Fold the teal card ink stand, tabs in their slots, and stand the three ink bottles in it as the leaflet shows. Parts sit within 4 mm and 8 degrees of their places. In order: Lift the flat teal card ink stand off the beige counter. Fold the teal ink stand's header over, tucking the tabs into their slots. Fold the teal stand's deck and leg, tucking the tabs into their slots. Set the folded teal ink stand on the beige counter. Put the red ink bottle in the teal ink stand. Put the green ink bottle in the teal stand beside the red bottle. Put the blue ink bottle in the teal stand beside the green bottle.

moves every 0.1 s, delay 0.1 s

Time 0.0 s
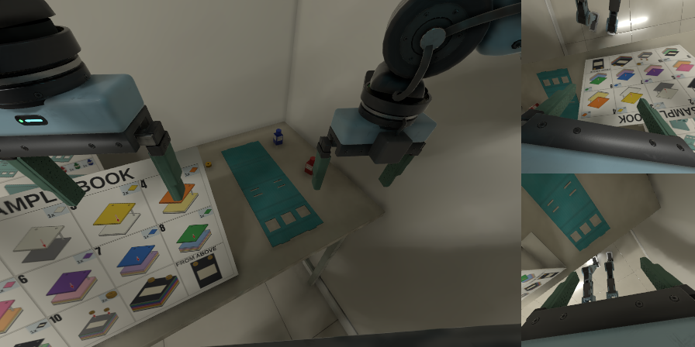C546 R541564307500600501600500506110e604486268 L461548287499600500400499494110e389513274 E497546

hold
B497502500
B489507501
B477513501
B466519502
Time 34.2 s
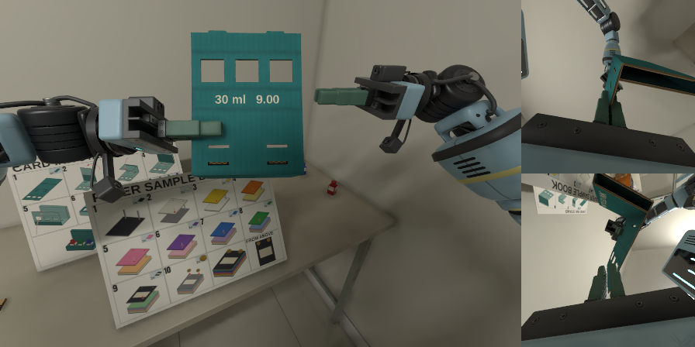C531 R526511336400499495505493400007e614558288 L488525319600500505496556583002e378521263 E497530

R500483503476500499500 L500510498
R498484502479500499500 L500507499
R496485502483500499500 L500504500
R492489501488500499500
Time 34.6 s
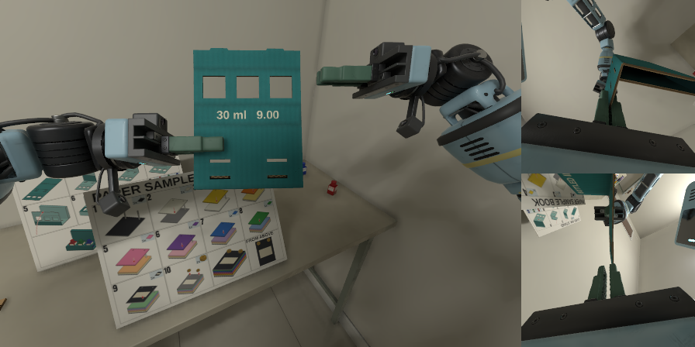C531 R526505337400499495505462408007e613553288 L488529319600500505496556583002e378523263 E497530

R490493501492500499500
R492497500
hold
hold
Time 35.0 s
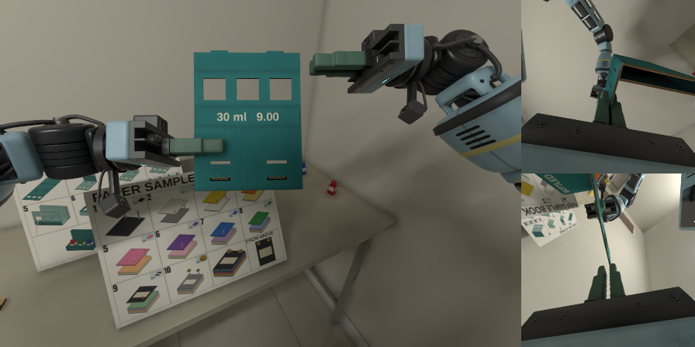C531 R522502338400500495505450413007e611549290 L488529319600500505496556583002e378523263 E497530

hold
R493499499499500501517
R485498498499501501500
R481499498
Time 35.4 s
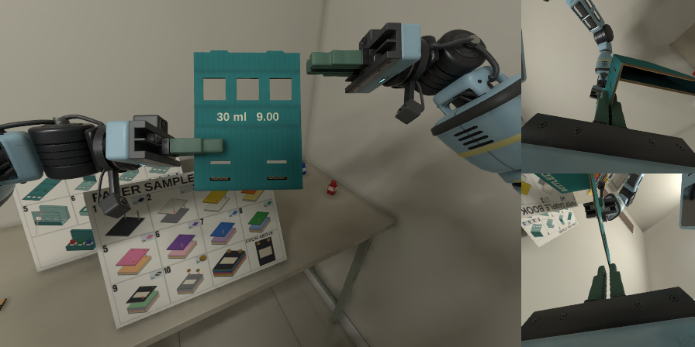C531 R519501337400499496504450414022e610549290 L488529319600500505496556583002e377523263 E497530

R482499498
R486500499499500501500
R490500499
R495500500500500500500
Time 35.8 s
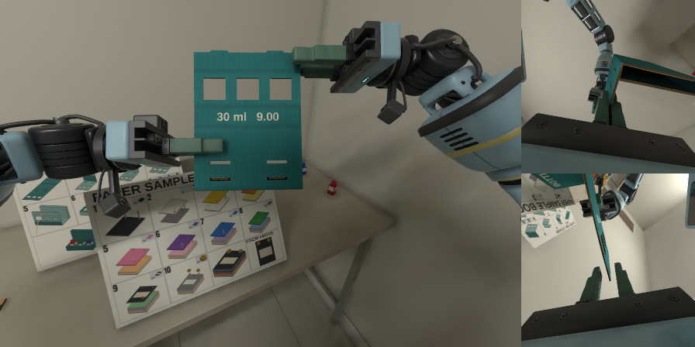C531 R514501337400498496505449414024e608549292 L488529319600500505496556583002e378523263 E497530

hold
R500500500
hold
R500500500500500500476
R500500500
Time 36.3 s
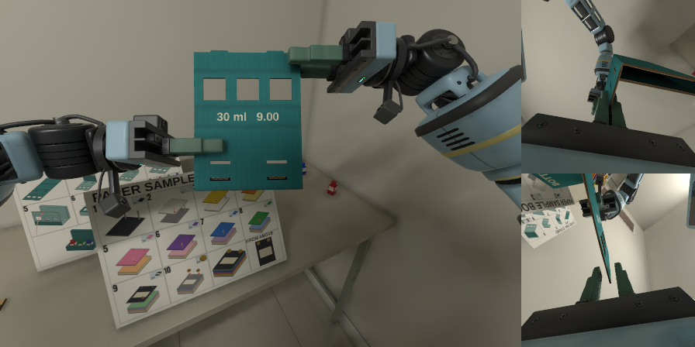C531 R513501337400498496505449414024e607549292 L488529319600500505496556583002e378523263 E497530

hold
hold
R500500499499500500500
R500500499496499500500 L500500500503501500500
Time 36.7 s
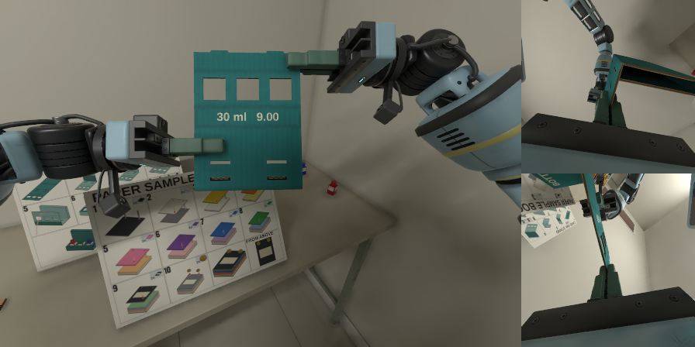C531 R513501337400499496504449414002e607549292 L488529319600500505496556583002e377523263 E497530

R500499499491499500500 L500500500507501500500
R500500499486499500500 L500500499511501500500
R500500498483499499500e504495497 L500500498515501500500
R500500496479498499500 L500500497518501500500
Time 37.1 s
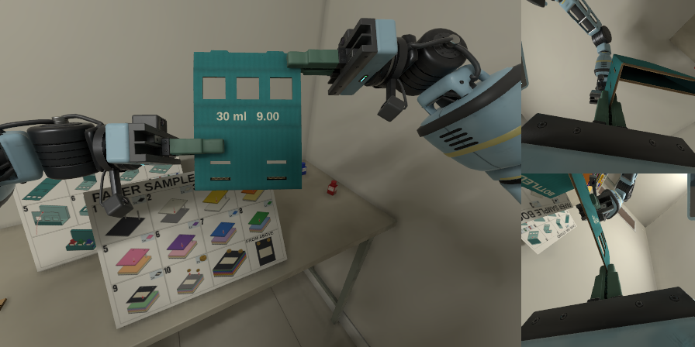C531 R513501337400498497503437423002e608547291 L488529319600500505496545589002e377525263 E497530

R500500495475498499500 L500500497521501500500
R500503495472498499500 L500501498523501500500
R500503494471498499500 L500500498524501500500
R501503492471498499500 L500501497525501500500
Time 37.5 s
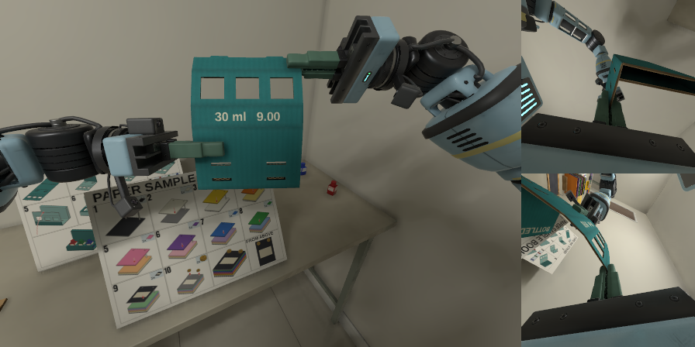C531 R512502335400499496503413451002e611545289 L488530318600500505495515599002e376528264 E497530

R501503490471498499500 L500501497525501500500
R501503488470498499500e510492492 L500501497525501500500
R501502486470498498500 L500501497525501500500
R501503484471498498500 L500501497525501500500
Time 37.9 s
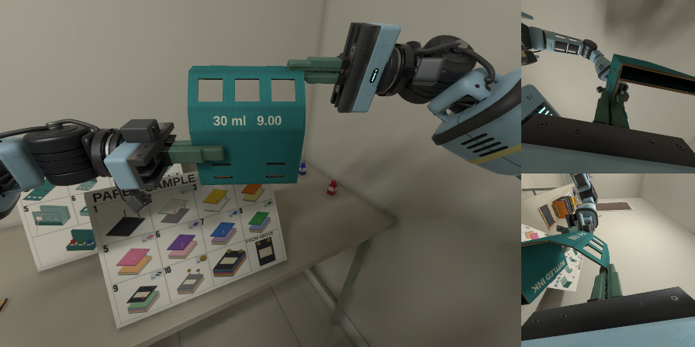C531 R513504331400498496502400491002e616542286 L488531317600500505495479598002e375532264 E497530

R501505484471498499500 L500503497524502500500
R501505484471498499500 L500502498525502500500
R501507484471498498500 L500503497525502499500
R500510489471498498500 L500503497525502499500
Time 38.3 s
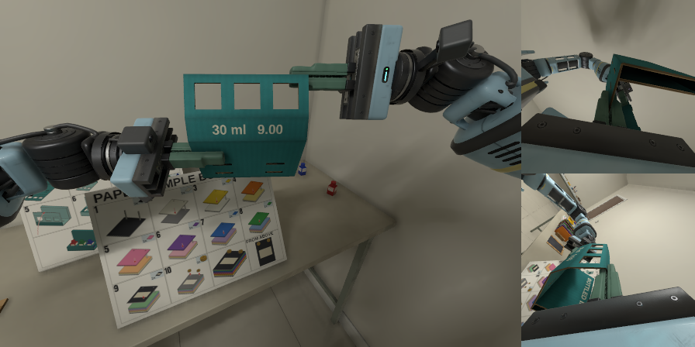C531 R513506324400499496500406533002e621540281 L488532317600500505496446584002e374537265 E497530

R500513495471498499500 L499503498524502499500
R500516499471498499500 L499503499525502499500
R500519501470498499500 L500502499525502499500
R500521501471497499500 L500502499524502499500
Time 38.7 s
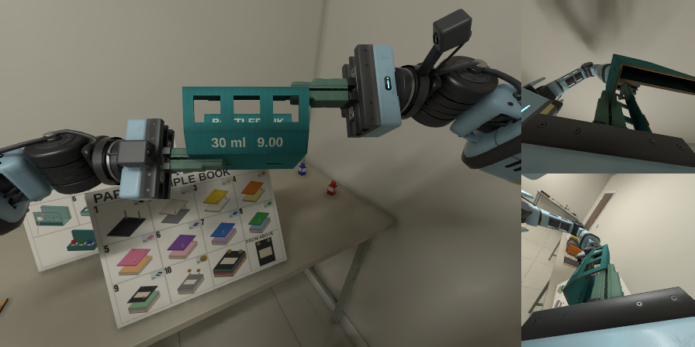C531 R513512322400499497499428569002e624541279 L488534316600500504498420559002e374541265 E497530

R500523500471497498500 L500502499524501498500e499509501
R500524499473497498500 L500502500522501498500
R499523498476497498500 L500501501520501498500
R499520496479497498500e502501498 L500499502517500497500
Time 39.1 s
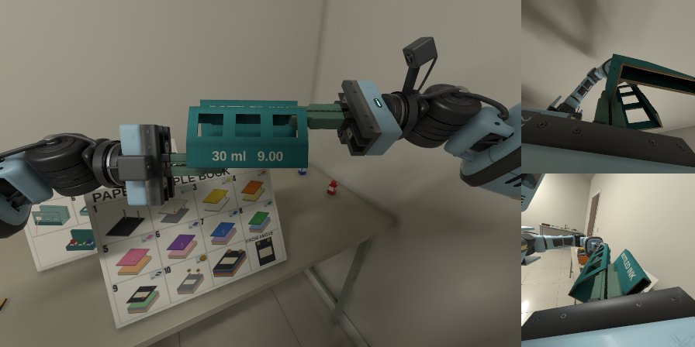C531 R513519323400498498499458591002e625542277 L488535315600501502501405533002e374542265 E497530

R499518495483496498500e501500499 L500500503514499497500
R499514495487496498500e500500500 L499499503511499497500
R498512495491496498500e499500501 L499499503507499497500
L499497503503499497500
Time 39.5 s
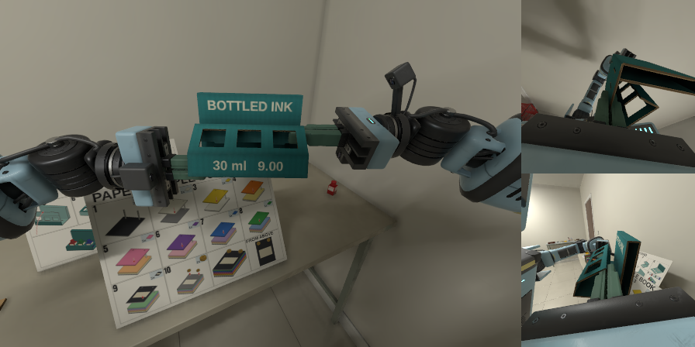C531 R513526323400498498499485599002e627542276 L488536315600501500501400509002e374545266 E497530

hold
hold
hold
R500501497500497500500
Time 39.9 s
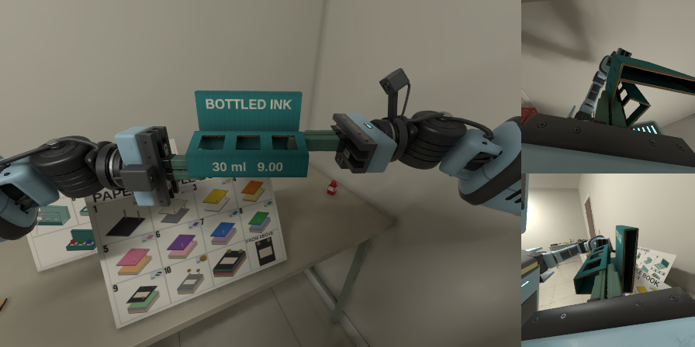C531 R513527322400499497498487599002e626542276 L488536315600501501501400507002e374545266 E497530

hold
hold
R500503497498497500500
R499505497495497500500
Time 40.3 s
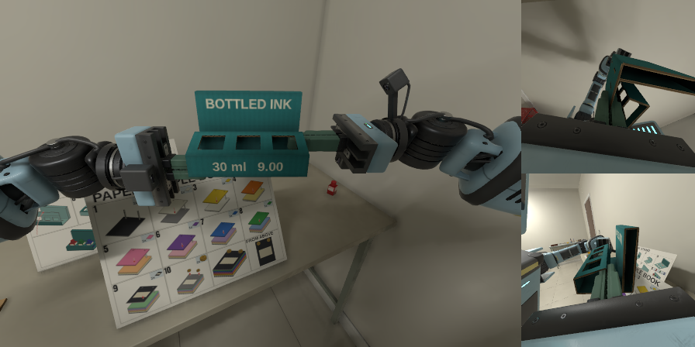C531 R513527322400499497498488599002e627542276 L488536315600501501501400507002e374545266 E497530

R499506496493497500500
R500507496492497499500
R500507496492497499500
R500507497493497500500
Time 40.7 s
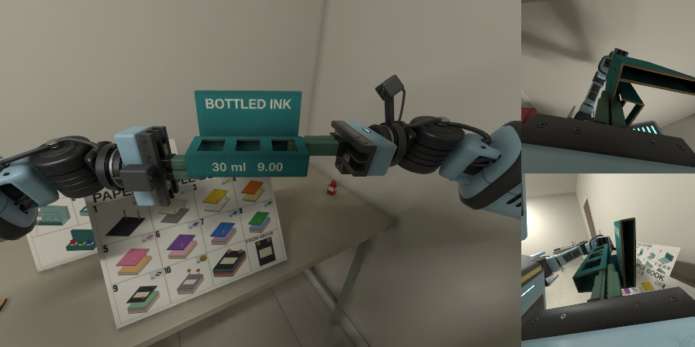C531 R513529322400499497497500600002e627542276 L488536315600500501500400507002e374545266 E497530

R499506497495497500500
R499505498496497500500
R499504499
R500504501
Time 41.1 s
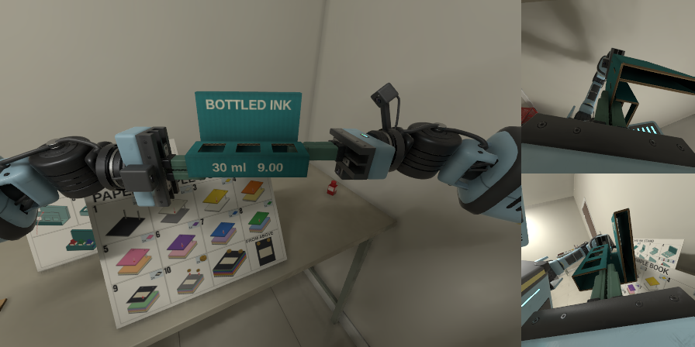C531 R513531322400498497497507600002e627543275 L488536315600501502501400507002e374545266 E497530

R500503503
R500503503
R500503502 L500497500501501497500
L500497499
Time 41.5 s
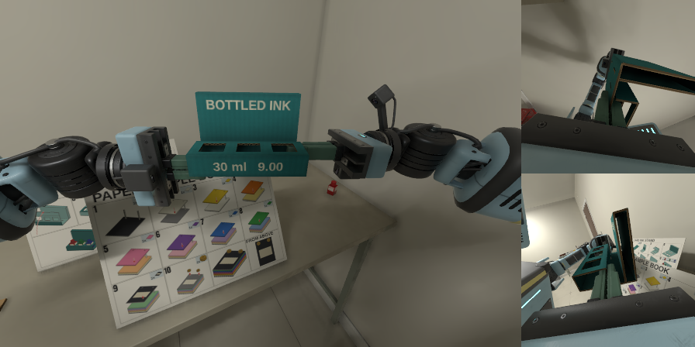C531 R513531323400498496496508600002e626543276 L488536316600501503501400508002e374545266 E497530

hold
hold
R500500499505499499500
R500497497509499499500
R500494495511499500500
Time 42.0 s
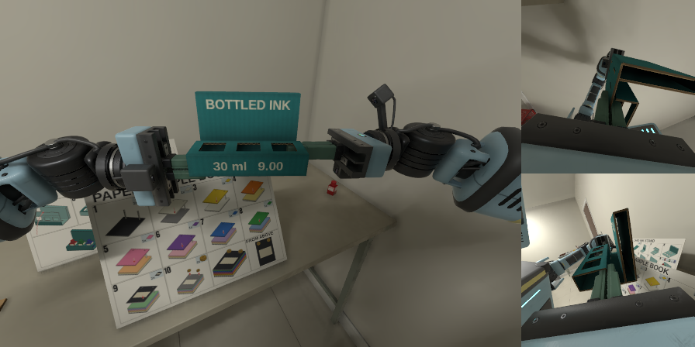C531 R513531323400498496496506600002e626543276 L488536316600501503501400507002e374545266 E497530

R500493494511498501500
R500495496507498501500
R500498497501498502500
R500500499497497502500
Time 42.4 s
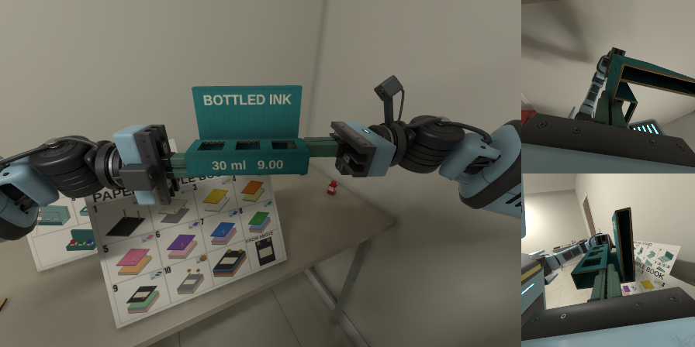C531 R513530322400501497497497600002e627542276 L488535315600499501499400504002e374546266 E497530

R500501500495497502500
R499503499495497501500
R499504499495498501500
R499505498496498501500
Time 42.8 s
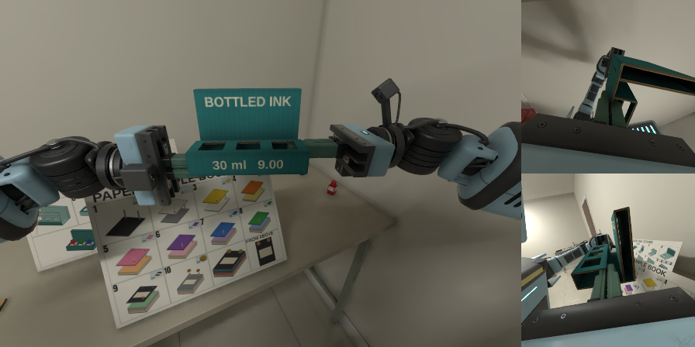C531 R513530322400500497497503600002e627542276 L488535315600499502499400507002e374546266 E497530

R500505498496497501500
R500503500
R500502502
R499502503
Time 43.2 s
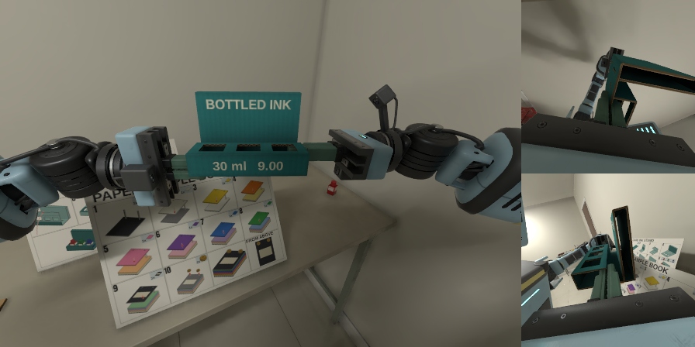C531 R513532323400498497496507600002e626543276 L488536315600501502500400508002e374545266 E497530

R500502504
R500502503
hold
hold
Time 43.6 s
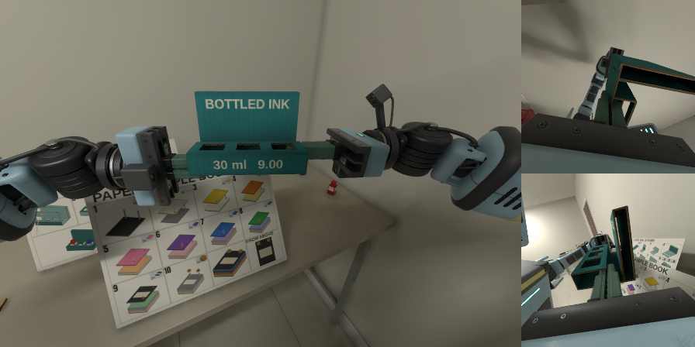C531 R513532324400498495495507600002e626543277 L488536316600501504500400508002e374545266 E497530

L499499498501501499516
L498499498
L493500499
L487500500
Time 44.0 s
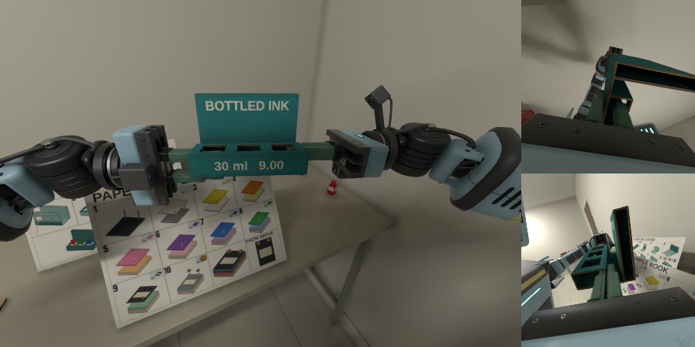C531 R513532324400499495495508600002e626544277 L488535316600501504500400508018e374545265 E497530

L477500500
L469499500501501500500
L467496504505503502500
L471492507509505505500
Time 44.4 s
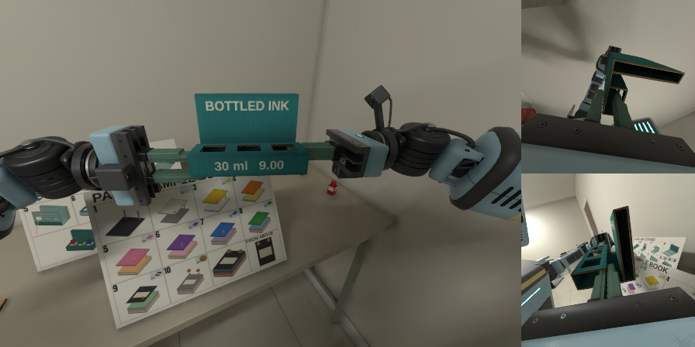C531 R513532324400499495495508600002e625544277 L479535316600500503500400507018e370546260 E497530

L482487508515508508500
L492482507520511510500
L499480507523512511500
L501480507524512512500
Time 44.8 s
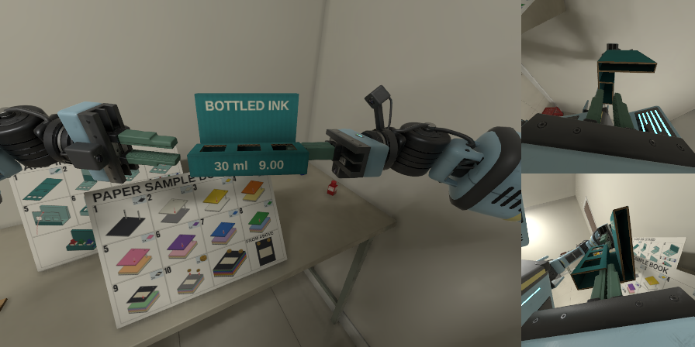C531 R513532324400499495495508600002e626543277 L470529319599513491511402481018e374541265 E497530

L502481507524513512500
L503481507524513512500
L504482507523512511500
L505482508523512511500e527473515
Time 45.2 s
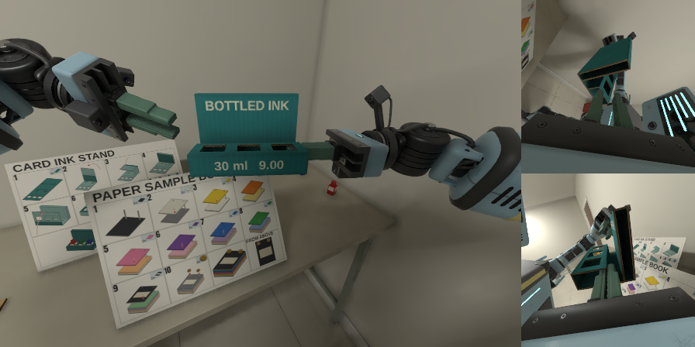C531 R513532324400499495495508600002e626544277 L470522322593533482520416450018e382533272 E497530

L506484509523512512500e529471513
L507485509524512512500e529471510
L509486509524512511500e530474510
L511487510523512511500
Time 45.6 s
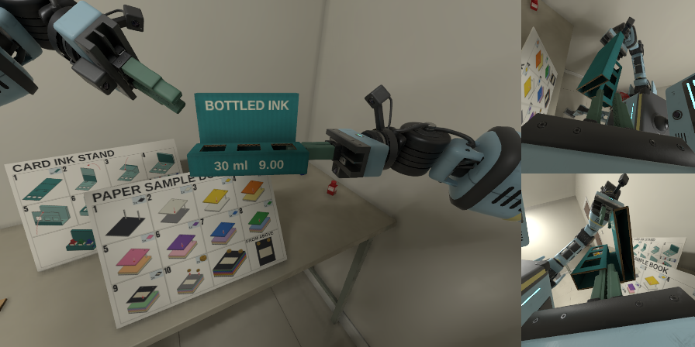C531 R513532324400499495495508600002e625543277 L473514326582554481520442421018e394521278 E497530

L513489509522511511500
L514491508520510510500
L513493508517508508500
L512496507514507507500
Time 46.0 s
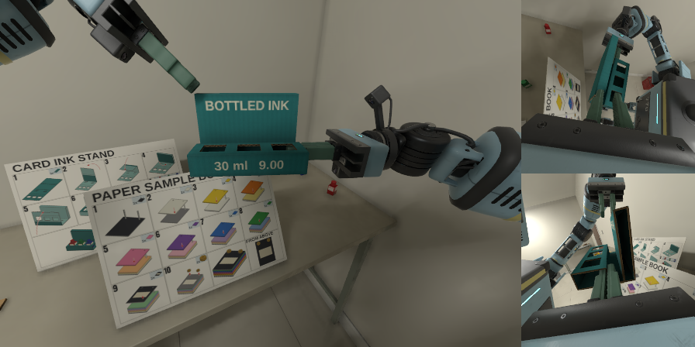C531 R513532324400499495495508600002e625544277 L478509330568573490510477403018e409511281 E497530

L511498505510505505500
L509499503507504503500
L505500502504502502500
hold
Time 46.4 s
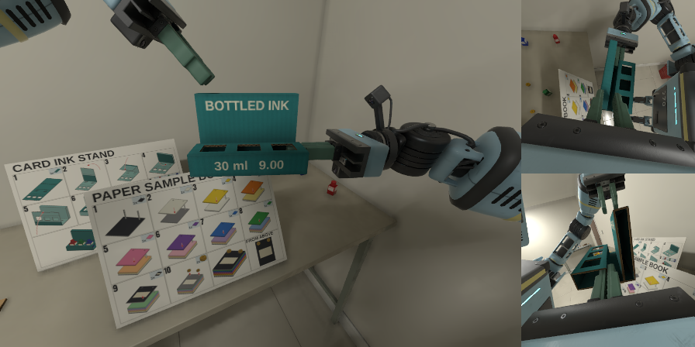C531 R513532324400499495495508600002e625544277 L482508332563578495504491401018e413508281 E497530

hold
hold
L502508501499498500516
L505517502498497500500
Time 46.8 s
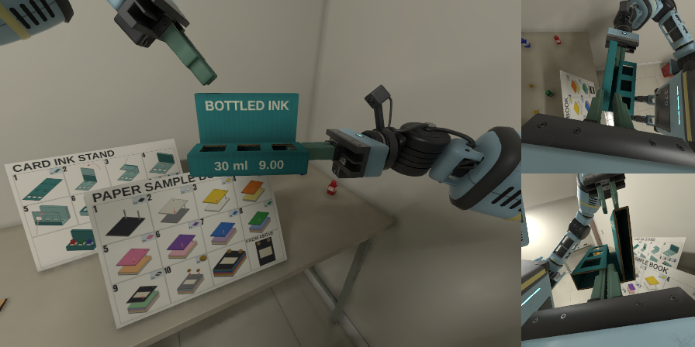C531 R513532324400499495495508600002e625543277 L483509332562579496505492400026e413508281 E497530

L508521502498497500500
L511519501
L511515500
L508511499
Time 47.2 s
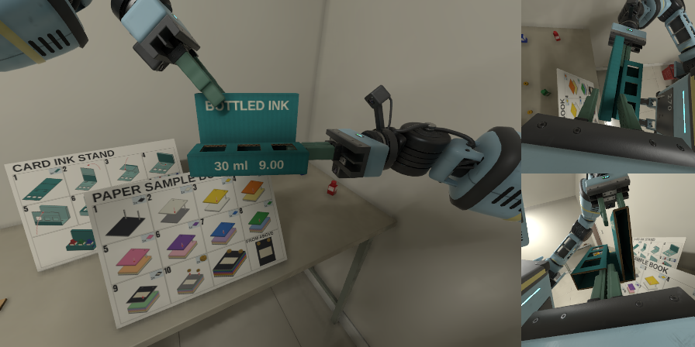C531 R513532324400499495495508600002e626543277 L487517332562579497507490401034e411512283 E497530

L504505499
hold
hold
L500500500500500500482
hold
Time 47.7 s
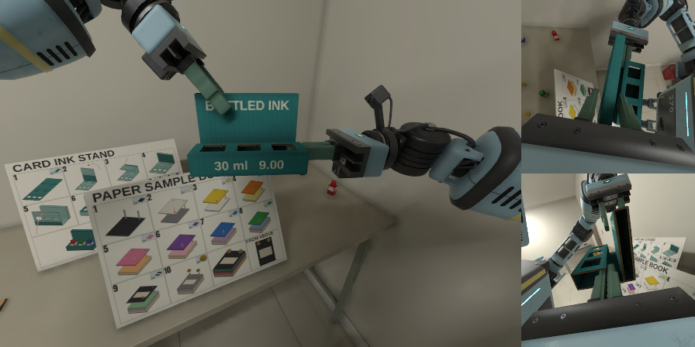C531 R513532324400499495495508600002e626543277 L488518332562578497507490401034e411513283 E497530

hold
hold
L500500500500500500496
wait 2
R501500500500500500510
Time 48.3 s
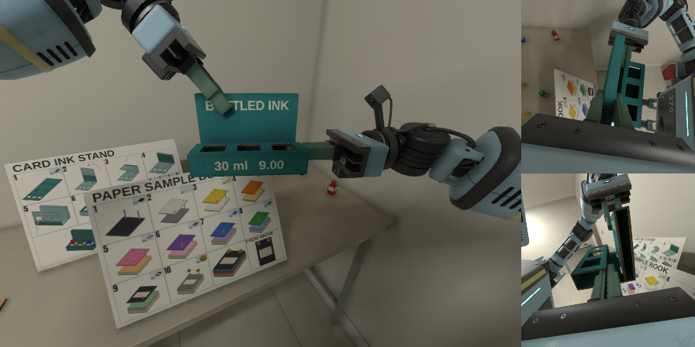C531 R513532324400499495495508600002e625543277 L488519332562578497507490401018e411513283 E497530

R502500500
R506500500
R511500501
R519500502
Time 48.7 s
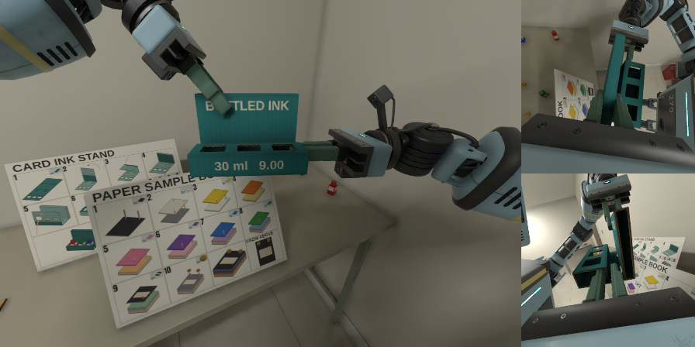C531 R515532324400499495495508600012e627544276 L488519332562578497507490401018e411513283 E497530

R526500502501500500500
R532501502507497498500
R534503501514494496500 L500500502500499500500
R530504501522490494500 L500500508500495500500
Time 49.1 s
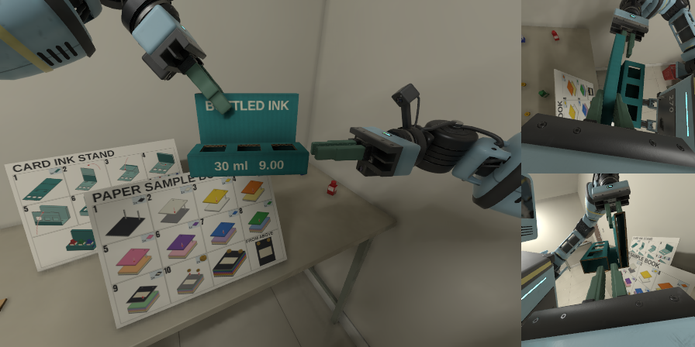C531 R526532325400501492492501600012e630544272 L488519332562578497508490401018e411513283 E497530

R523506500528487493500 L501501516501490500500
R517507500532486492500e491490510 L502502525502484501500
R513507500533485491500e490488510 L503503532502479501500
R511506500533485491500 L505504537502475501500
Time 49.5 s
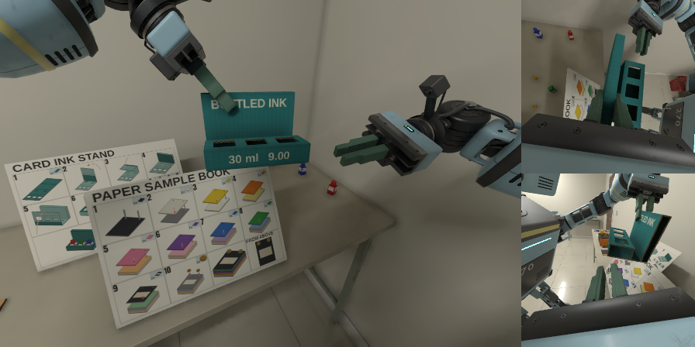C531 R537535325405522476469458585012e628541274 L489519342560579512530492405018e413511283 E497530

R508507500532485491500 L506505541503473502500e516489499
R507507501532485491500 L507505541503473502500
R506507502532485492500 L508505538503474501500
R504507502531483493500 L508506534503477501500
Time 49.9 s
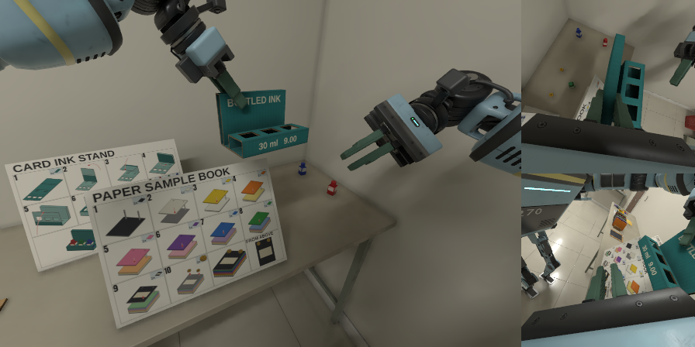C531 R540539325416547473446431548012e624538278 L492522359549580536564496423018e422508284 E497530

R502507502531482493500 L508506530503480501500
R500507502530480493500 L508507526502483501500
R499507501529478493500 L507507522502487501500
R497506502527477493500 L505507516502491501500
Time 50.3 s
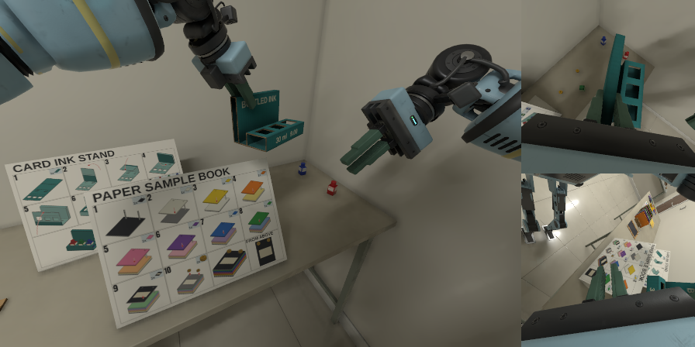C531 R540542326430567475431427497012e619535282 L495525371537579549581499441018e432507285 E497530

R495506502526476494500e487491509 L502507511501494500500
R493506502525474494500e486489508 L501504506
R491506501524473493500
R490506502523473493500
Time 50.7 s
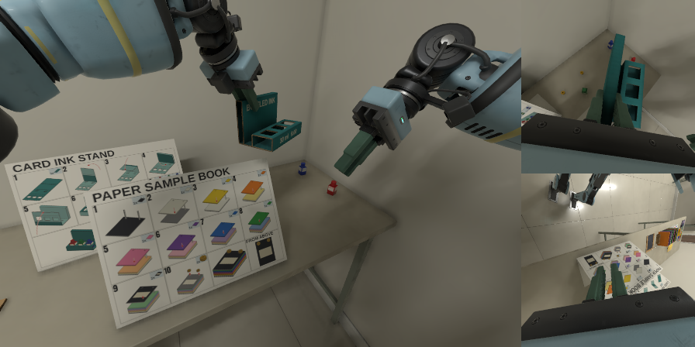C531 R538544327446582480436445447012e613531285 L496527374534579552584500445018e435508286 E497530

R489506502522472493500
R488506502521471493500
R487505502519470493500
R486505503518471493500
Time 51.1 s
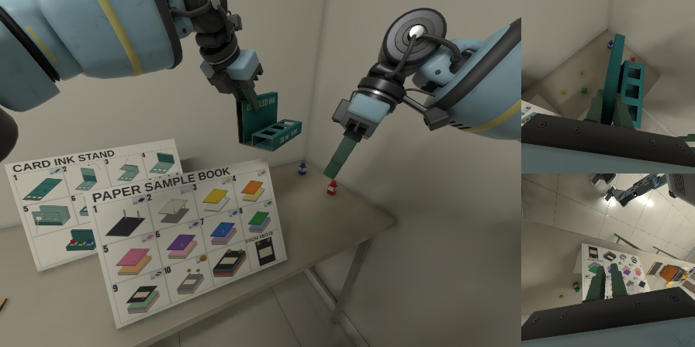C531 R533546328461591487458470414012e608529289 L496526374534579552584500445018e435508286 E497530

R487504503516473493500
R488504502513477493500
R490503501510481494500
R492502501508486496500
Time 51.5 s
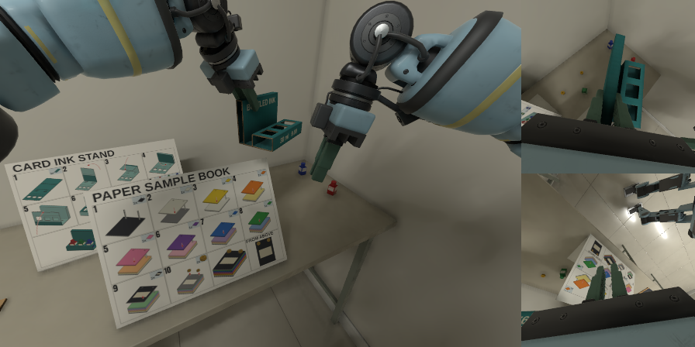C531 R528548329475597495492493401012e600527292 L496526374534579552584500445018e435508286 E497530

R494501501506490497500
R497501501503495498500
hold
R501501500500500500500
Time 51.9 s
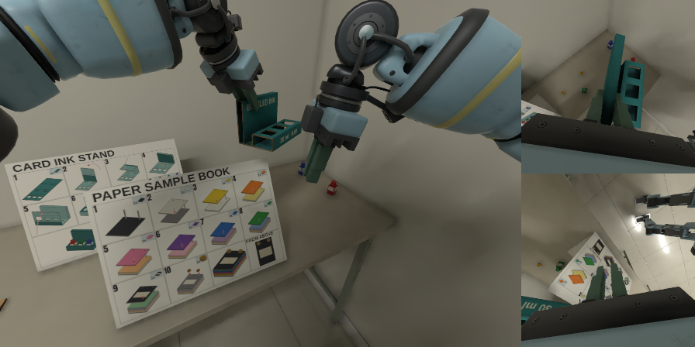C531 R526548329479598499504500400012e597526293 L496526374534579552584500445018e435508286 E497530

R501500500
R500500500 B501500500
B507500498
B518501495
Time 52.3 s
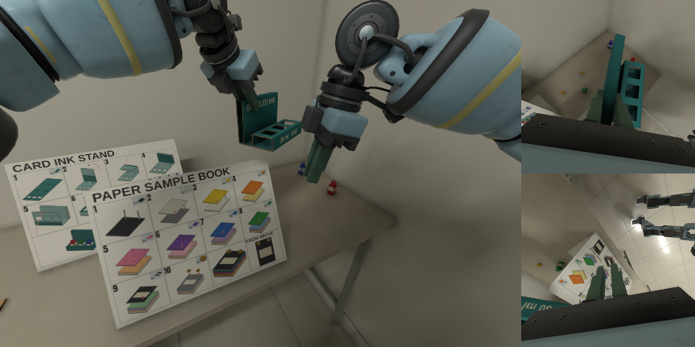C531 R526548329479598499504500400012e597526294 L496526374534578552584500445018e435508287 E497530

B532501492
L499504505 B544501490
B554501487
L500502503 B560501485
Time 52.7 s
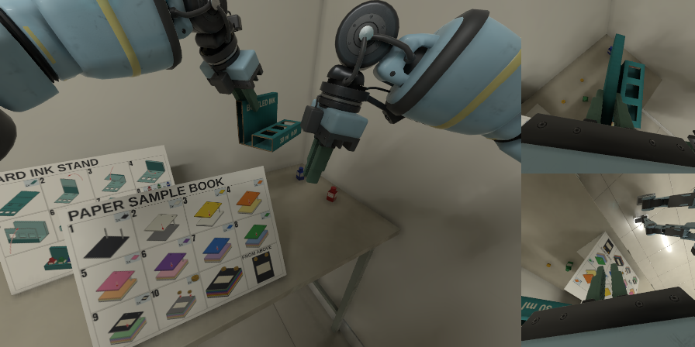C531 R526548329479598499504500400012e597526293 L496527374534578552584500445018e435508286 E497530

B563501484
B563501484
B560501485
B555501487
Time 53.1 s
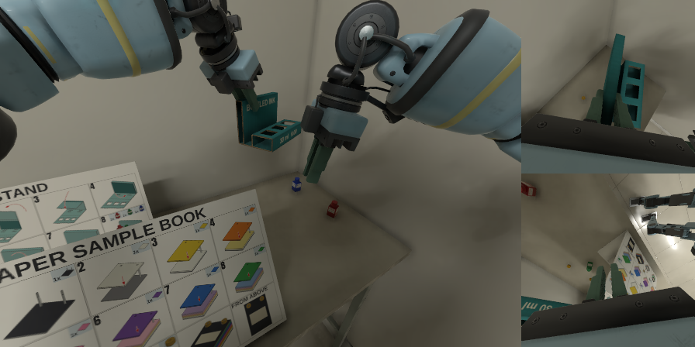C531 R526548329479598499504500400012e597526293 L496527373534579552584500445018e435508285 E497530

B546501489
B535501491
B523501494
B510500497
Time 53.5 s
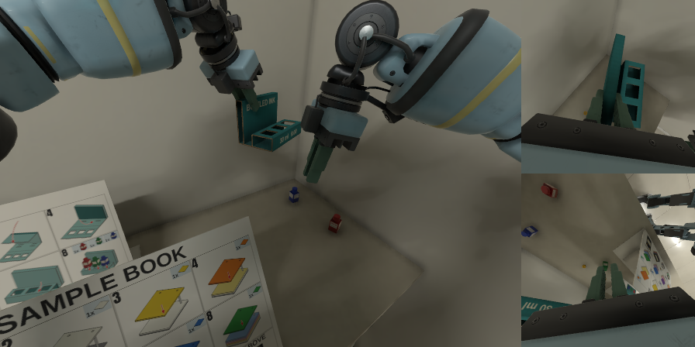C531 R526549329479598499504500400012e597526291 L496527373534579551584500445018e435508283 E497530

hold
hold
hold
hold
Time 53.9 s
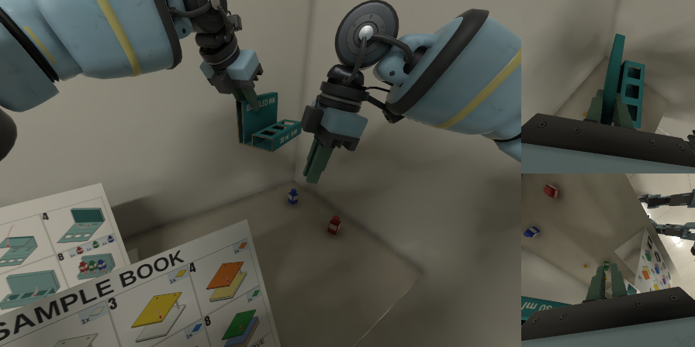C531 R526548329479598499504500400012e597526294 L496526374534578552584500445018e435508286 E497530

hold
hold
hold
R508502507501495499500 L500509499
